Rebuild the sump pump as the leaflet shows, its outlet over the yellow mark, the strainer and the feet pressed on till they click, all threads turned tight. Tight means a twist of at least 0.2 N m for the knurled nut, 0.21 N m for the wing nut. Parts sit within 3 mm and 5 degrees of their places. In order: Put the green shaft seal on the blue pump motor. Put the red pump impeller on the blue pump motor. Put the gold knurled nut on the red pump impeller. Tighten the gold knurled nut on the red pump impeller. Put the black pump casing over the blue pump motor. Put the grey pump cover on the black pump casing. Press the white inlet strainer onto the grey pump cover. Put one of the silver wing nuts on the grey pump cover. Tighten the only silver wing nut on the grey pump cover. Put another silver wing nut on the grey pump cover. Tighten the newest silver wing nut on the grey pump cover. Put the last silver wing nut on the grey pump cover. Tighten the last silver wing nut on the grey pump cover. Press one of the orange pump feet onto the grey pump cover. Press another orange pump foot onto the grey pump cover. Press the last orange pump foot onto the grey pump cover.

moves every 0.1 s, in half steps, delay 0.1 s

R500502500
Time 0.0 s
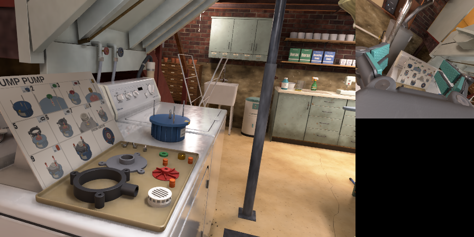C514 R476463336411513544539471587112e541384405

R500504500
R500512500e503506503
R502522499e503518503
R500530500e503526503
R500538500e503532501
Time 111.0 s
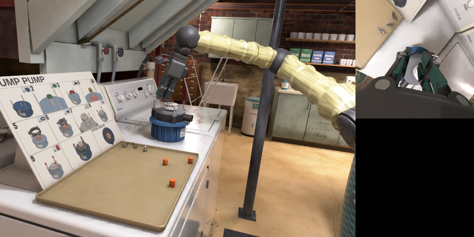C514 R486536489469594517480476595026e611495532

R475538435505428471500
R473554435503428473500
R474572437500428475500
R476584438498428475500
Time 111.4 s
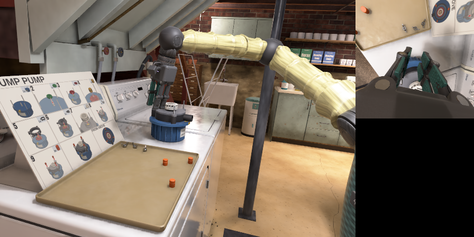C514 R480546473486599509424484563026e592487524

R480590441495430480500e431518480
R481588445492438484500e436526482
R487578464494460489500
R494564483496480495500
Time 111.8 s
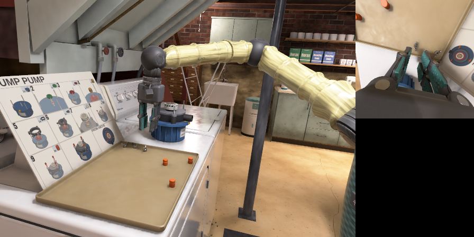C514 R475565461499600501402499520026e578491520

R498542494
R500526500
R502516499
R502510499
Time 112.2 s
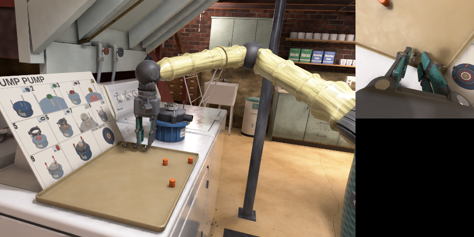C514 R475573460500600500401500514026e577494520

hold
hold
hold
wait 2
R499512498
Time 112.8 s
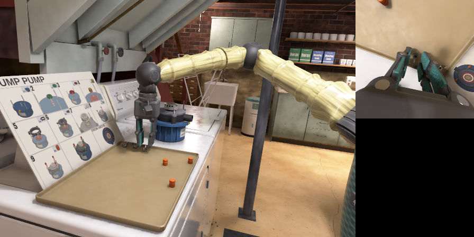C514 R475574460500600500401500515026e577494520

R497522499500498500500
R498526501
R498524501
R500516500
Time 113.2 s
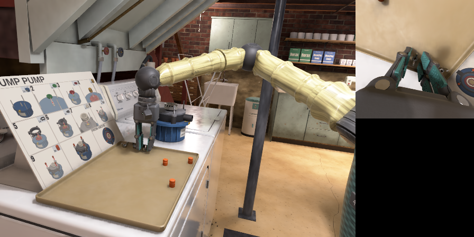C514 R475579460500600500401500514026e576495520

R499508498
hold
hold
R500502500500500500474
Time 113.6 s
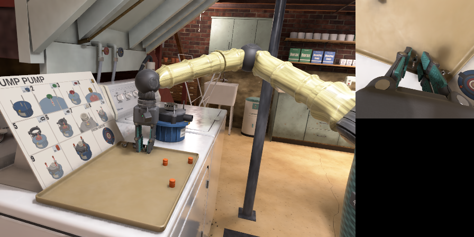C514 R474579460500600500401500514026e575496520

hold
hold
hold
R501498497
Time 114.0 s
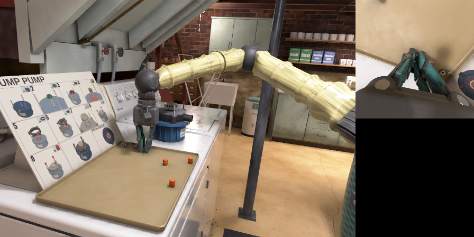C514 R474580460500600500401500514010e575496520

R501482497
R499468498
R499462498
R502466499
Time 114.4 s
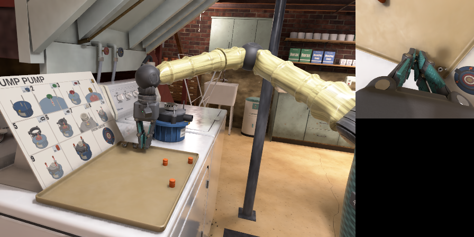C514 R474575460500600500401500514010e576494520

R502480499
hold
R499502498
hold
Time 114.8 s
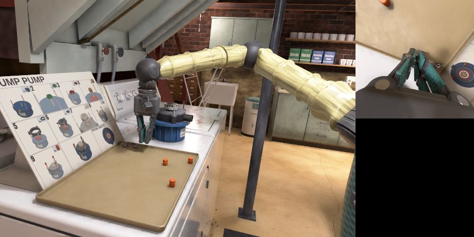C514 R475571460500600500401500514009e577493520

R502496499
R504478505500502500500
R507454514500504500500
R515428524502508499500
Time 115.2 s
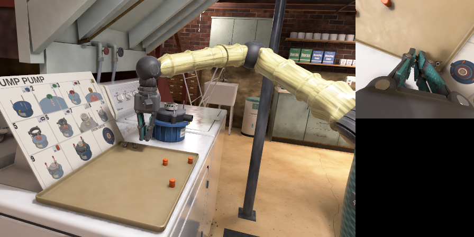C514 R475567461500600500401500515009e578492520

R520410533502512499500
R524402538500514500500
R527406546500514500500
R531418559502518499500
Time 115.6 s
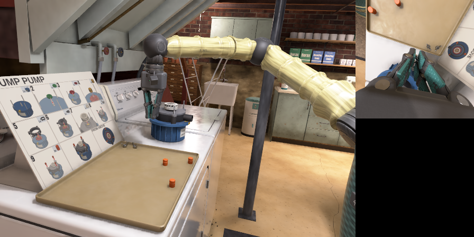C514 R480547469499600500403499524009e587488522

R538434572502524499500
R546456583500528500500e561522529
R548474589499528498500e560534532
R538496573501524497500
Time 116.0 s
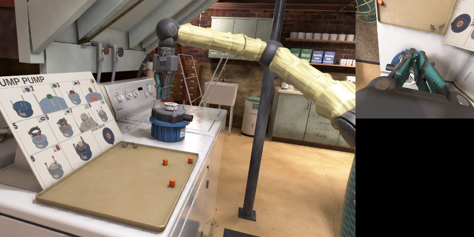C514 R490534488499600499410499543009e603492529

R525512546502516499500
R514520521502508499500
R505518502
R499514498
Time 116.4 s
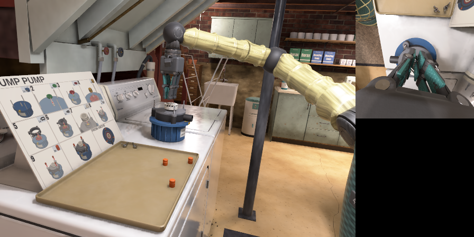C514 R493537495500600500413500550009e607496531

R499510498
hold
hold
hold
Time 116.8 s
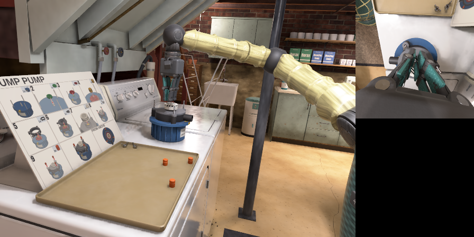C514 R493538495500600500413500550009e607497532

hold
hold
hold
R512504485
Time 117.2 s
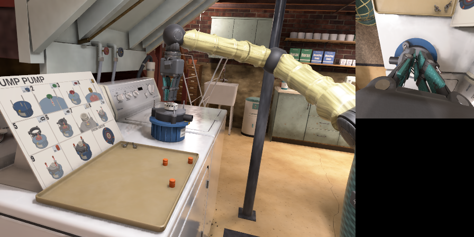C514 R493538495500600500413500550009e607497532

R524506471
R527506467
R522506471
R513510483
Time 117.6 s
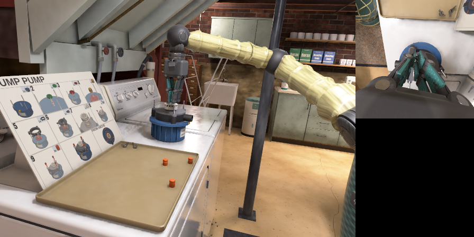C514 R498539489499600501413499550009e609498533

R504512494
R499512498
R499510498
R501510497
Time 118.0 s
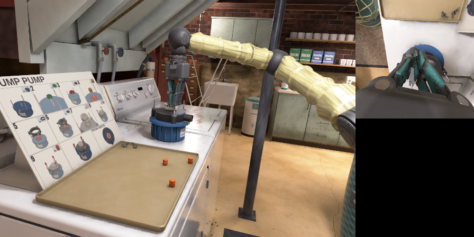C514 R499541488500600500413500550009e610498533

R501514497
hold
hold
hold
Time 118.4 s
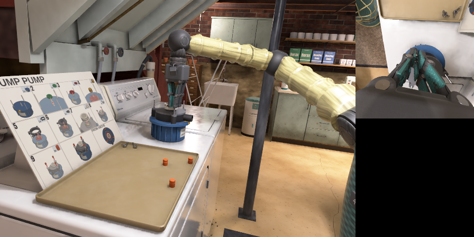C514 R499543488500600500413500550009e610499533

R499512498
R499522498
R499528498
R501526497
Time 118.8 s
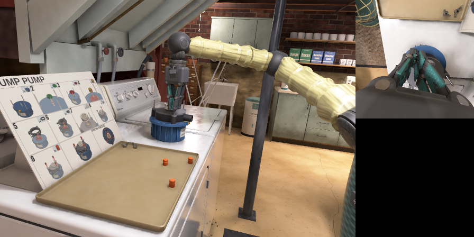C514 R499546488500600500413500550009e610500533

R501522497
R499516498
hold
hold
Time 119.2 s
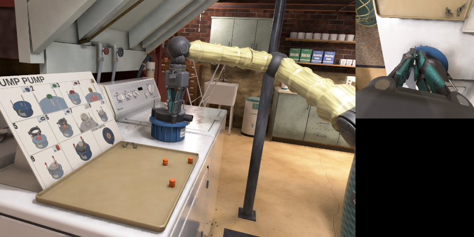C514 R499549488500600501413499550009e610501534

R499506498499544498500
R500504500499586498500
R499504498500600500500
R499504498500604500500
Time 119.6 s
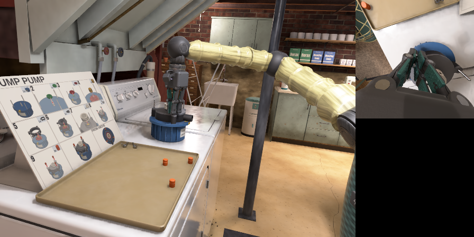C514 R499549488500600501448500586009e610499533

R499502498500604500500
R499502498500602500500e501494497
R499502498500602500500
R499502498500602500500
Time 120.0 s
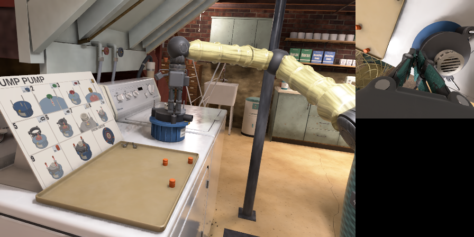C514 R499549488500600500514500599009e610498533

R499502498500602500500
R499502498500602500500
R499502498500602500500
R499502498500602500500
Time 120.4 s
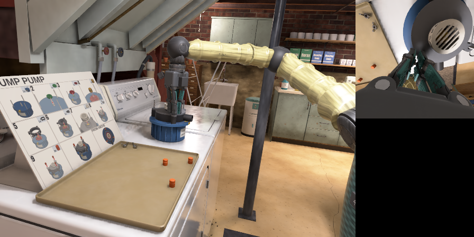C514 R499549488501600500580499560009e611495532

R499502498500602500500e503488497
R499502498500602500500
R499502498500602500500
R499502498500602500500
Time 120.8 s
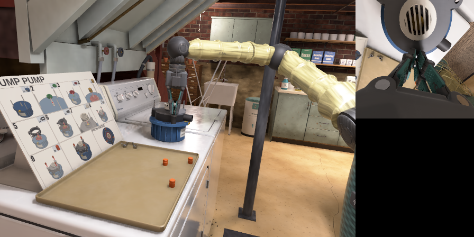C514 R499549488501600500599499487009e611492531

R499502498500592500500e502486495
R499502498500566500500
R499502498500542500500
R499502498500532500500
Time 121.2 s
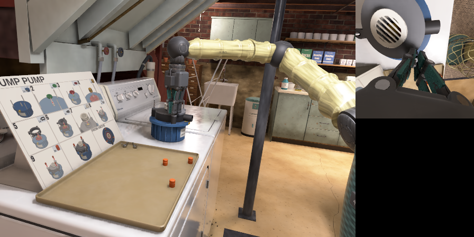C514 R499549488500600500573500431009e612489530

R499500498500530500500
R499500498500532500500
R497502497500532500500e502458482
R497504492500526500500e501400453
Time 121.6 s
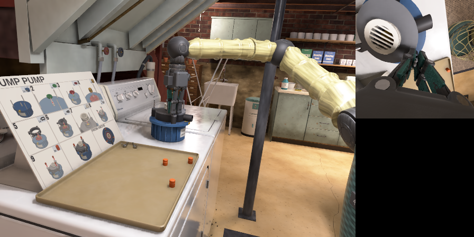C514 R499549488500600500554500416009e612485528

R498504494500522500500e501362425
R499502498502520499500e498366416
R499502498502520499500e494392422
R499502498502518499500e489410427
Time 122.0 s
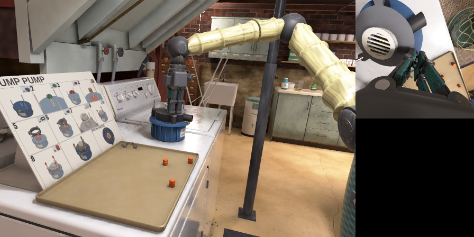C514 R499549488500600500540500408009e612458512

R500502500500518500500e485418427
R500500500500518500500e484424425
R500500500502518499500e482432426
R500500500502518499500e479442429
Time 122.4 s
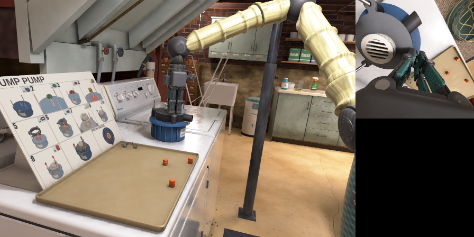C514 R499549488500600499528499404009e609446501

R500500500502518499500e478446431
R500500500502518499500e478452431
R500500500502518499500e479458435
R500500500502512499500
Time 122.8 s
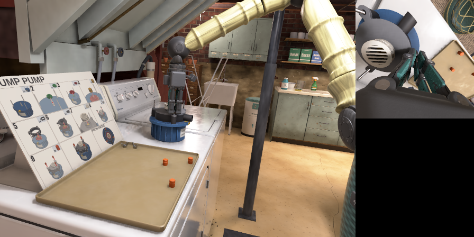C514 R499549488500600499515499401009e605435486

hold
hold
R500500500502500499530
hold
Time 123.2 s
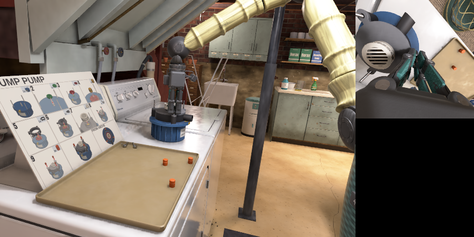C514 R498549488500600500511500401009e603432482

hold
hold
hold
hold
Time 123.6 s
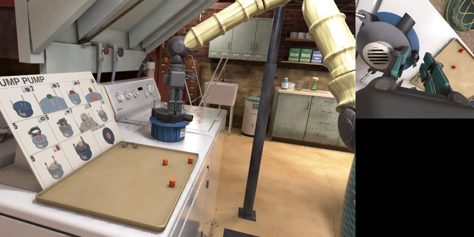C514 R498549488500600500511500401039e603432481

R499500498500476500500
R501502497500430500500
R502506499500396500500
R500506500500384500500
